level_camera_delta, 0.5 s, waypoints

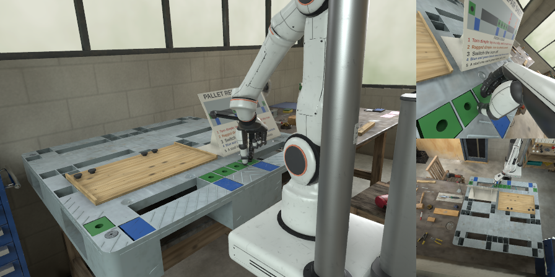R 130 392 1045, 0 100 3, 31 -3 95, 33, tips 21 38 177, 33 92 177, 9 92 177, -14 57 93, -31 55 84. Base. Camera 1396, -2 28 96, 100 6 0

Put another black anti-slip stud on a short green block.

R458454491497497500513t500496500i501508501m500508501r500500500l500500500 B500500500
